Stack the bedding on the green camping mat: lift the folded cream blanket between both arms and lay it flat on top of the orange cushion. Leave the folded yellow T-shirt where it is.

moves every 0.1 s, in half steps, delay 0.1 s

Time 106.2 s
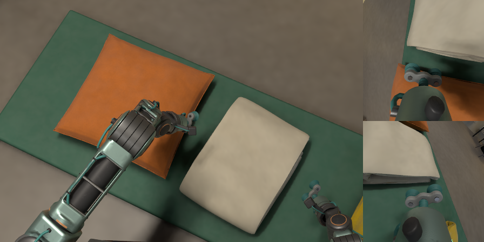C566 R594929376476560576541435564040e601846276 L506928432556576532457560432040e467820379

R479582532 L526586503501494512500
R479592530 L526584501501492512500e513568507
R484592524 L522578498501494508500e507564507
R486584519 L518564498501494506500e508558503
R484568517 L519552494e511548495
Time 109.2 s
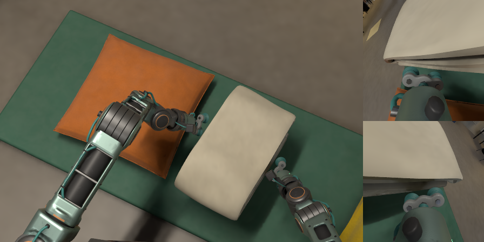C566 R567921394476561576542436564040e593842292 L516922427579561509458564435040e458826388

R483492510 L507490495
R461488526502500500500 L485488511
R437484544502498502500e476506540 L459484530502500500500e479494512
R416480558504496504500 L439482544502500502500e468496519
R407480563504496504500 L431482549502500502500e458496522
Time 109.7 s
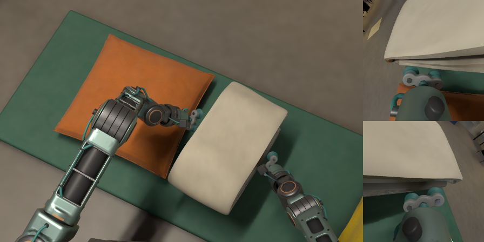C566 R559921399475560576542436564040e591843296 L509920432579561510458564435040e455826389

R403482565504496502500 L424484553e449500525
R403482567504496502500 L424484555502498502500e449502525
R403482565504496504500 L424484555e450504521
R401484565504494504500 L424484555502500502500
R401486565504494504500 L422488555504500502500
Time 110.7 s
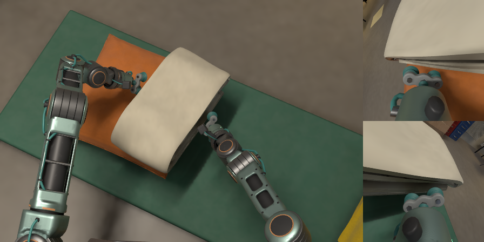C566 R511918433465553577543436564040e557853328 L462917465575565514457564436040e420836403

R406504561504496502500 L428506553504498502500
R414510556504496502500 L435512548
R425520547504496502500 L448522541
R438528536504498502500 L463530530502500500500
R457530524 L478530520
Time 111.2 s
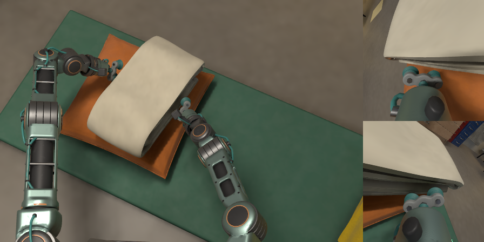C566 R494923445462551577543436564040e536862335 L446923477574566515457563436040e404854404

R470526515 L491526511
R481514508 L499514506
hold
hold
L508498499
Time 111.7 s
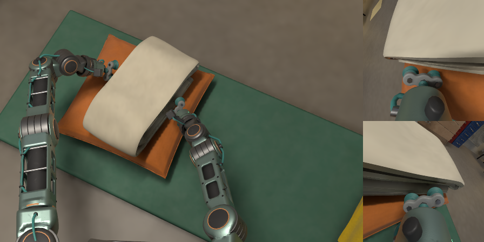C566 R490928447461550578543435563040e525871335 L442928479574566516457564437040e399869401

hold
hold
R488498501500500502500 L497496506502498502500
L487496513503494506500
L478498520505492509500e498500500
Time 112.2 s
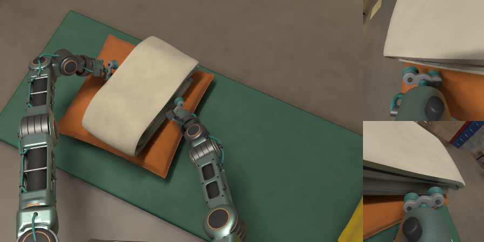C566 R490928447461549578543435563040e525871335 L441928480573566518457564437040e399869401

L472498521507492509500e494506497
L468498523507492509500
L465496525507492509500
L463498525505490509500
L465500525507490509500
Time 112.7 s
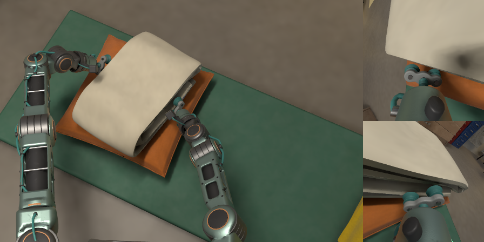C566 R490928447461549578543435563040e524871335 L433928486565571527457564437040e397869401

R492500503 L468500523507492509500
R494500501 L468498521505492509500
R507500491 L464496519502492504500
R524500476 L456494518500492498500
R542494462498502500500 L446486513497488494500
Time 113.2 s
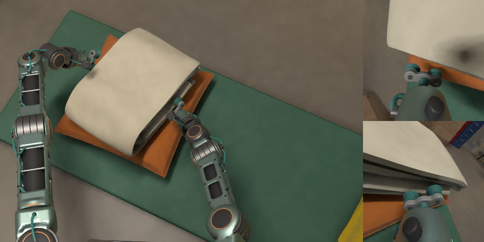C566 R492927445460549578543436563040e531869335 L422927492559573535459564435040e393868400

R549486451496504502500 L439474508495484491500
R552472443494508503500 L438454498495480489500e462450500
R550462439489512507500 L441444484493480487500e468410503
R542454444487514509500 L449436471491480487500e479372506
R533452451487516509500 L455436463493480489500
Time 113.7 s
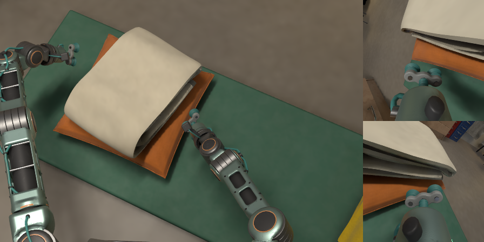C566 R504920431465553577552442563040e556855328 L407915490560569541478563426040e385850401

R524450460487518509500 L464438458495484491500
R519452466485518511500 L472444457495486493500
R515458471487516509500 L482452462494490495500
R512464479489514507500 L489458467496492496500
R507478489491508505500 L494476479
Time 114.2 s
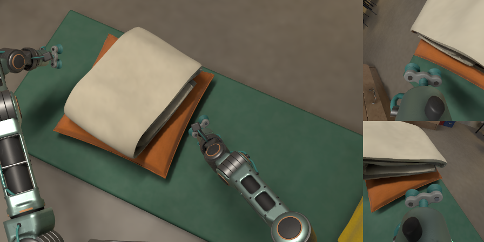C566 R509909422473559576565453560040e565845323 L400901479559567546492561422040e384824397

hold
L500500498
hold
L502498500
hold
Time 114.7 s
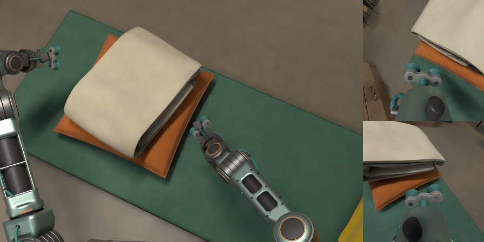C566 R510908422473560575566455560040e565844323 L400900478559567546492561421040e384822396

hold
hold
hold
hold
hold
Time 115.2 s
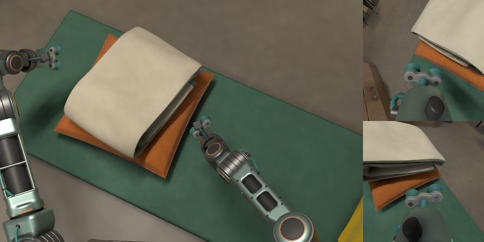C566 R510908422473560575566455560040e565844323 L400900478559567546492561421040e384822396

hold
hold
hold
hold
hold
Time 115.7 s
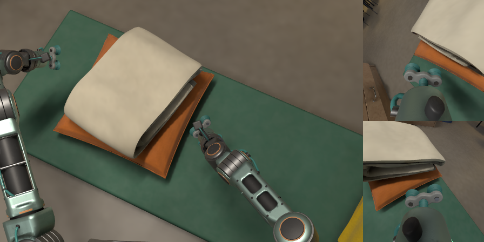C566 R510908422473560575566455560040e565844323 L400900478559567546492561421040e384822396

done
